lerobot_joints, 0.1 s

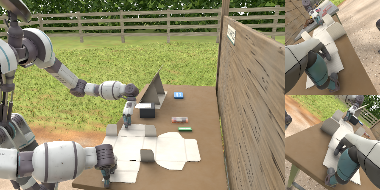R joints 53 56 -56 93 103 -61 -75, 585 -262 3, 0 9 -100, -2 100 9, 31, tips 24 22 134, 25 92 135, 9 54 93. L joints 32 39 -19 94 82 -82 -72, 584 263 3, 1 -9 -100, -3 100 -9, 31, tips 24 -22 134, 25 -92 135, 9 -55 93. Torso joints 518. Base. Camera 864 -1166 758, -11 93 -34, 99 11 -3
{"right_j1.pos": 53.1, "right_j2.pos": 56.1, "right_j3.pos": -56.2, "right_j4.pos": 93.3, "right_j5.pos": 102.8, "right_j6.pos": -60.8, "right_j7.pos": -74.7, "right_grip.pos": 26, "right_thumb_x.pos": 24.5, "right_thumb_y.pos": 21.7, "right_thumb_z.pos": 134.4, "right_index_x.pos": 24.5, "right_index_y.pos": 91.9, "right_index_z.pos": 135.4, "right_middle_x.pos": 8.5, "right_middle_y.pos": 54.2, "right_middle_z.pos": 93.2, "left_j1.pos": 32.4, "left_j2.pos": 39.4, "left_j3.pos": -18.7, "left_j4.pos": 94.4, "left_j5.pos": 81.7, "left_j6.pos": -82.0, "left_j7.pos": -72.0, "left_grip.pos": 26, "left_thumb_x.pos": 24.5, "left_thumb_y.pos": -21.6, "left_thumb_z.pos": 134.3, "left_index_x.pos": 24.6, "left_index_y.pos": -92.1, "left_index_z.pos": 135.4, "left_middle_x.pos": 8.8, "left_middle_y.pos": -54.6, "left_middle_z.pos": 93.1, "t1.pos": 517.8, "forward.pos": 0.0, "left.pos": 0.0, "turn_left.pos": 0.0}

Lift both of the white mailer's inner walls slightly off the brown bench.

{"right_j1.pos": 53.2, "right_j2.pos": 56.1, "right_j3.pos": -55.9, "right_j4.pos": 94.0, "right_j5.pos": 103.4, "right_j6.pos": -61.0, "right_j7.pos": -74.3, "right_grip.pos": 14, "right_thumb_x.pos": 24.5, "right_thumb_y.pos": 31.2, "right_thumb_z.pos": 130.3, "right_index_x.pos": 24.6, "right_index_y.pos": 91.9, "right_index_z.pos": 135.5, "right_middle_x.pos": 8.5, "right_middle_y.pos": 54.2, "right_middle_z.pos": 93.3, "left_j1.pos": 32.6, "left_j2.pos": 39.3, "left_j3.pos": -18.6, "left_j4.pos": 95.1, "left_j5.pos": 82.4, "left_j6.pos": -82.2, "left_j7.pos": -71.5, "left_grip.pos": 14, "left_thumb_x.pos": 23.6, "left_thumb_y.pos": -31.0, "left_thumb_z.pos": 130.3, "left_index_x.pos": 24.3, "left_index_y.pos": -92.1, "left_index_z.pos": 134.7, "left_middle_x.pos": 8.3, "left_middle_y.pos": -54.6, "left_middle_z.pos": 93.0, "t1.pos": 517.6, "forward.pos": 0.2, "left.pos": 0.0, "turn_left.pos": 0.0}
